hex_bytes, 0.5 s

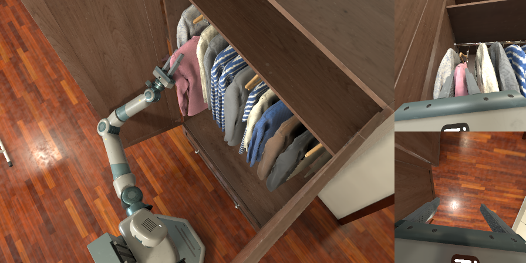R 419 1619 -130, 0 100 0, 56 0 -83, 128. L -135 1327 1019, 58 -59 56, 59 -17 -79, 28. Camera 2599, -3 91 41, 100 3 0

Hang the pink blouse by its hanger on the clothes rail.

7FB8048008008008010009998D1DA181A71E7F9DA4
